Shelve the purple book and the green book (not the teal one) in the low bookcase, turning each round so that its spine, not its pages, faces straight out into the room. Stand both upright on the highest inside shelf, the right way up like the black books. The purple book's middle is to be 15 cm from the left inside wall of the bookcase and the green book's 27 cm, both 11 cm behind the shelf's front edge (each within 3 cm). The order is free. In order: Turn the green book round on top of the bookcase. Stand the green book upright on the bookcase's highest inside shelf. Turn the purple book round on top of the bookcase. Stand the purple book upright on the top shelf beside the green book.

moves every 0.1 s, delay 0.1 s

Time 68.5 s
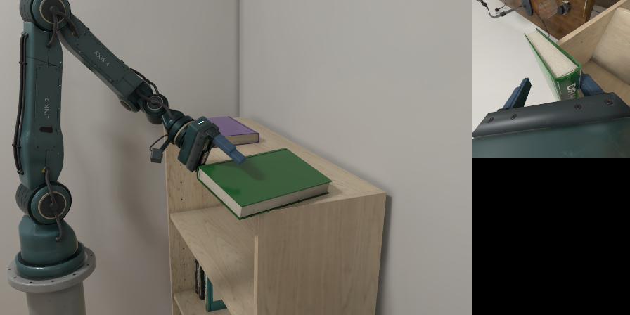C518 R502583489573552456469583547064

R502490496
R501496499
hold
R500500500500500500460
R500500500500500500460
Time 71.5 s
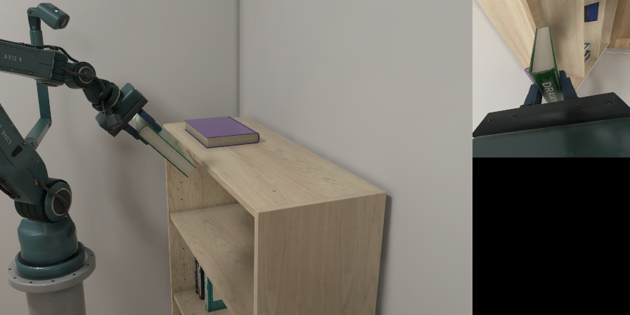C518 R453578538555569547432570478032

R501542536486490496500
R505542534487490493500
R508540532488490491500
R510539532488490489500
R512538532488489487500
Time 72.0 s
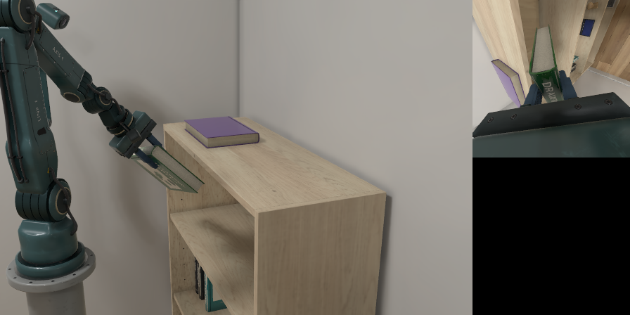C518 R455601558556574537448566446032

R513536531488488485500
R515534531488487483500
R517533532487486481500
R520530534485484478500
R522526537482482475500
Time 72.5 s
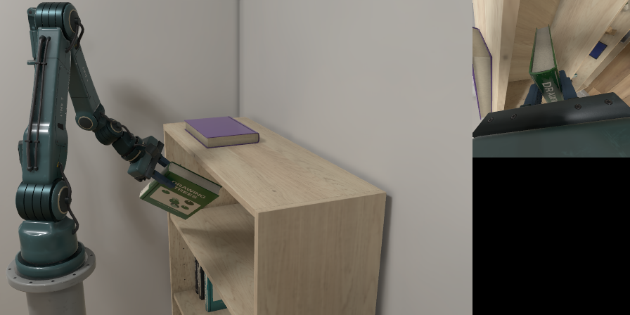C518 R463620574569564534483559421032

R525520537480482472500
R526513536478483471500
R527508534477485471500
R528505532476487472500
R527506527479491476500
